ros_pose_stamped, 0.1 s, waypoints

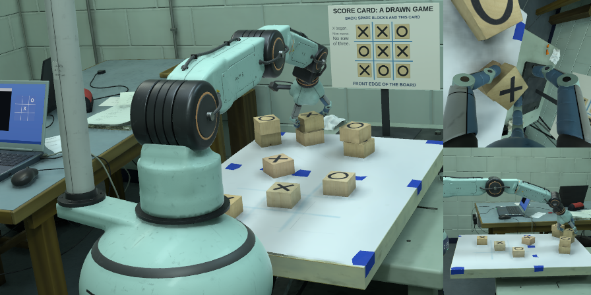R 805 273 78, 47 40 -79, 88 -12 46, 65, tips 0 -40 147, 33 19 147, -37 23 147. Base. Camera -882 -836 657, 73 61 -31, 62 -78 -10
pose: {position: {x: 0.8052, y: 0.2728, z: 0.0781}, orientation: {x: 0.674, y: 0.663, z: 0.323, w: 0.022}}
gripper: {position: 0.0653}
thumb: {thumb_x: 0.0000, thumb_y: -0.0403, thumb_z: 0.1475}
index: {index_x: 0.0331, index_y: 0.0188, index_z: 0.1468}
middle: {middle_x: -0.0369, middle_y: 0.0231, middle_z: 0.1472}
base: {forward: 0.0000, left: 0.0000, turn_left: 0.000}

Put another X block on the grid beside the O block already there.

pose: {position: {x: 0.8052, y: 0.2728, z: 0.0784}, orientation: {x: 0.678, y: 0.659, z: 0.324, w: 0.026}}
gripper: {position: 0.0432}
thumb: {thumb_x: 0.0000, thumb_y: -0.0309, thumb_z: 0.1444}
index: {index_x: 0.0229, index_y: 0.0134, index_z: 0.1436}
middle: {middle_x: -0.0241, middle_y: 0.0131, middle_z: 0.1436}
base: {forward: 0.0006, left: 0.0004, turn_left: 0.001}
